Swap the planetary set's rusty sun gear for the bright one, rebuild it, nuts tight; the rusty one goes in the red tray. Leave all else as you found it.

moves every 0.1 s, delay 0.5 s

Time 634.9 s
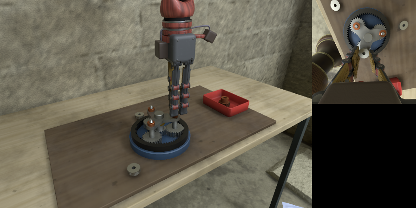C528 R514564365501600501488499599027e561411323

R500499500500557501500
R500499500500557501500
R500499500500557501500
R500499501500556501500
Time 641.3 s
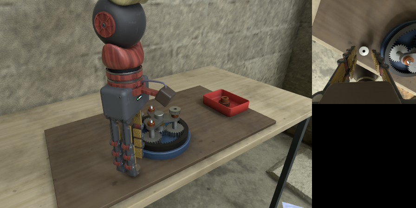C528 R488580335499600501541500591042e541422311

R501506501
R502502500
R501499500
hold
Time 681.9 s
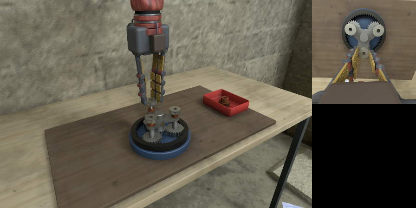C528 R498561374500600500419500441027e554416327

hold
hold
hold
hold
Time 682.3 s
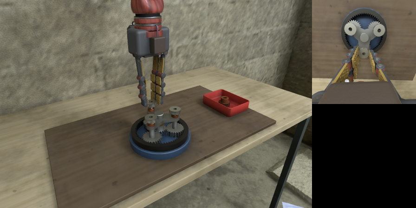C528 R498563374500600501419500441027e553417327

hold
R500498499500523500500
R500498499500546500500
R500498499500559500500
R500498499500560501500
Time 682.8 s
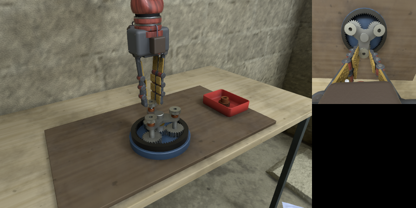C528 R498563374500600500419500441027e553417327

R500498499499560501500
R500498499499560501500
R500498499499560500500
R500498499499560500500
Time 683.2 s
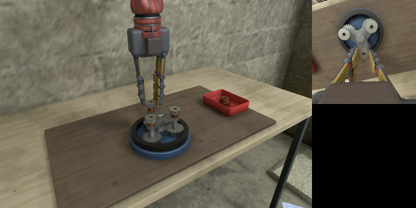C528 R498563374500600501400500498027e553417327

R500498499499560501500
R500498499499560501500
R500498498499560501500
R500498498499560500500
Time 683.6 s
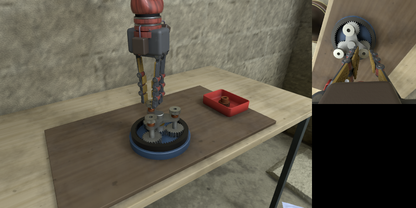C528 R498563374500600501424500565027e553417327

R500498498499560500500
R500498498499560501500
R500498498499560501500
R500498499499560501500
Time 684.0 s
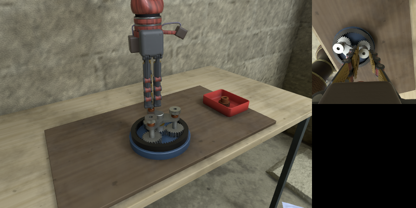C528 R498563374500600501496499600027e553417327

R500498499499560501500
R500498499499560501500
R500498499500560501500
R500498499500560501500
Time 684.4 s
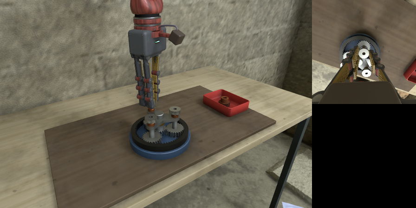C528 R498563374500600501571499570027e553417327

R500498499500560501500
R500498499499560501500
R500498499499560501500
R500498499500560501500
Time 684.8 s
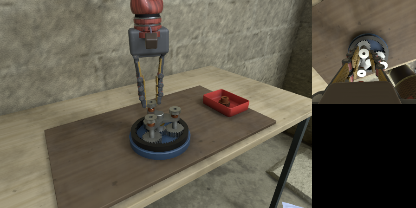C528 R498563374500600500600500495027e553417327

R500498499500560501500
R500498499500560501500
R500498499500560501500
R500499499499556500510
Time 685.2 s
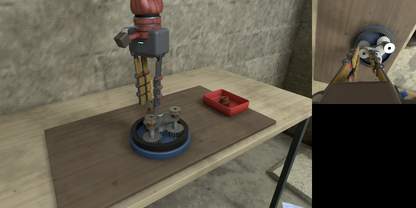C528 R498563374500600500564500423027e553417327

R500498499499535500500
R501498499500510500500
R501498499501478500500
R501498499500455500500
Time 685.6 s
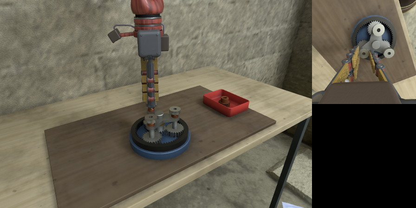C528 R498563374500600501477501403027e553417327

R501499500500443500500
R501499500500441500500
R501499500501440500500
R501498499501440500500
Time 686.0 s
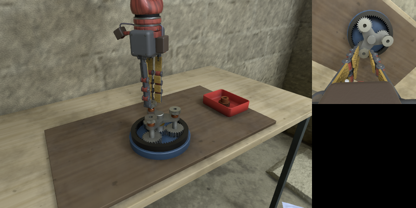C528 R498563374500600501467501406030e553417327

R501498499500441500500
R501498499500441500500
R501499500500441500500
R501499500501440500500
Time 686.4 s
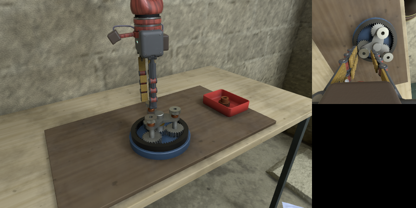C528 R498563374500600501554501416037e553417327

R501498500501440500500
R501498499501440500500
R501498499501441500500
R501499499501441500500
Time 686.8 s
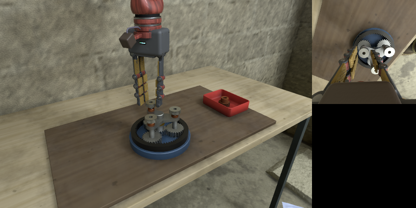C528 R498563374500600500596500472037e553417327

R500498500501441500500
R501498500501440499500
R501498500501440499500
R501499499500441500500
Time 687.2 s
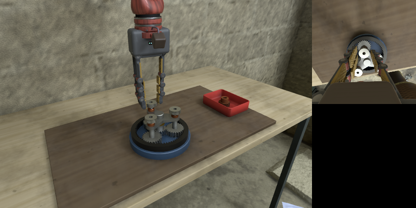C528 R498563374499600500580500560037e553417327

R500499499500441500500
R501498500501441500500
R501498500501440500500
R501498499501441500500
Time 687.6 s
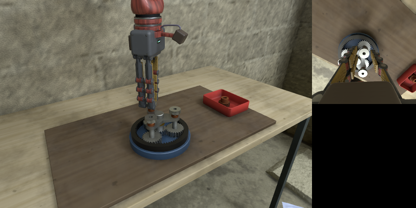C528 R498563374500600501520499598037e553417327

R501498499501441500500
R501498499501444500487
R501499500500462500500
R501499500500482500500
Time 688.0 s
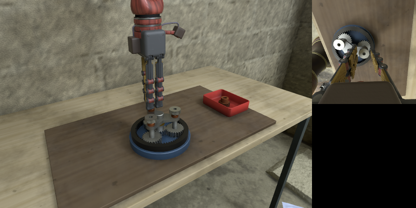C528 R498563374500600500442500581037e553417327

hold
hold
hold
R501498499
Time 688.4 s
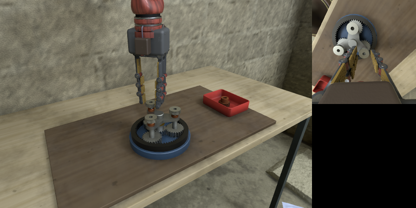C528 R498563374500600500402500521037e553417327

hold
hold
hold
R501498499500523500500
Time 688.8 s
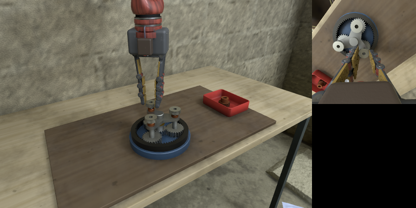C528 R498563374500600500402500519027e553417327

R501498499500546500500
R501498499499559500500
R501498499499560500500
R501498499499560500500
R501498499499560500500
R501498499499560501500
R501498499499560501500
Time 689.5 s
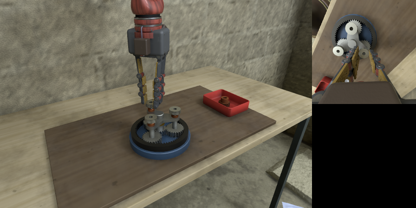C528 R498563374500600501423499563027e553417327

R500498499499560500500
R500498499499560500500
R500498499499560500500
R500498499500560501500
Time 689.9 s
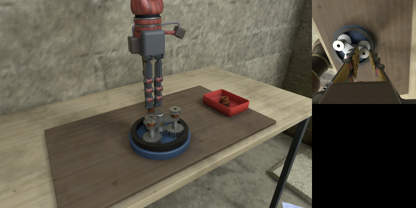C528 R498563374500600500495500600027e553417327

R500498499500560501500
R500498499500560501500
R500498499499560501500
R500498499499560501500
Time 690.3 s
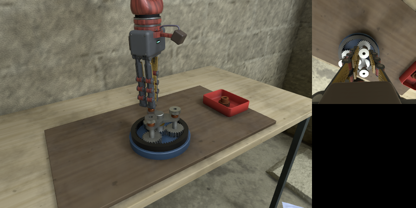C528 R498563374500600500570500571027e553417327

R500498499499561501500
R500498499500561501500
R500498499500560501500
R500498499500560501500
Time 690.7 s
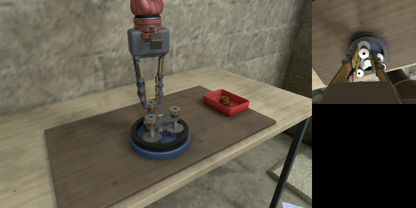C528 R498563374501600500600500496027e553417327

R501498499500560501500
R501498499500560501500
R501498499499560500500
R501498499499556500510
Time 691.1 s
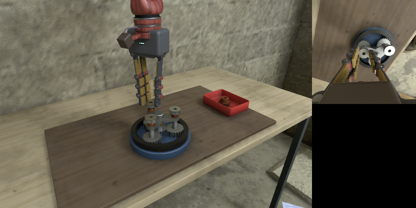C528 R498563374500600500564500424027e553417327

R501498499500536500500
R501498499500510500500
R501498499500478500500
R501498499500455500500
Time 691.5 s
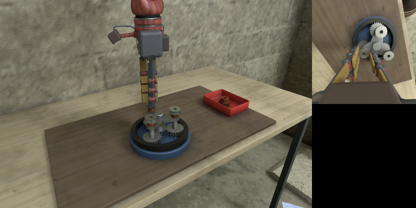C528 R498563374500600500487500401027e553417327

R501498499501443500500
R500499500501441500500
R500499500501440500500
R501499500500440500500
